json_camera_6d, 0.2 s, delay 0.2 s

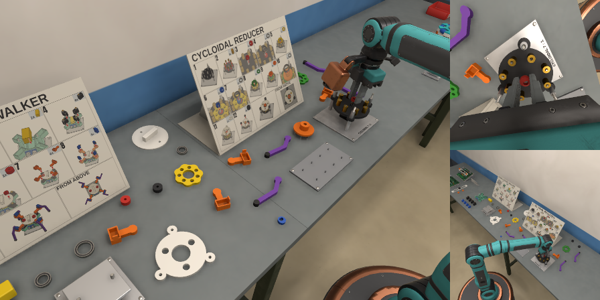R 423 -171 1165, -8 72 69, 43 65 -63, 19. Base. Camera 741, 7 -72 -69
{"arm": {"position": [0.423, -0.171, 1.165], "rotation": [0.902, -0.245, 0.357, 0.425, 0.653, -0.627], "gripper": 0.019}, "base": [0.000, 0.000, 0.000]}

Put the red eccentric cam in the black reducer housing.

{"arm": {"position": [0.422, -0.161, 1.175], "rotation": [0.902, -0.244, 0.357, 0.425, 0.653, -0.627], "gripper": 0.000}, "base": [0.000, 0.000, 0.000]}
